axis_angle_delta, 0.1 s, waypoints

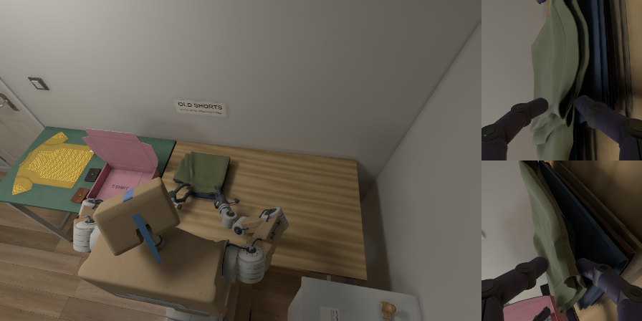R 479 -14 883, 79 50 -34, -38 -3 -93, 27, tips 0 -22 146, 0 22 146. L 466 139 885, 81 -49 -32, -38 -2 -92, 27, tips 0 22 146, 0 -22 147. Base. Camera -215 -335 2144, 58 14 -80, 18 -98 -5

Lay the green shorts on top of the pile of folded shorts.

right position: -1.9 -0.7 -0.3; rotation: -0.21 -0.95 -0.25 0.1; gripper: 3.8; thumb: 0.0 -0.2 0.0; index: 0.0 1.0 0.1
left position: -1.8 0.6 -0.1; rotation: -0.64 0.76 0.13 0.4; gripper: 3.0; thumb: 0.0 0.2 0.0; index: 0.0 -0.2 0.0
base: 0.0 0.0 0.0
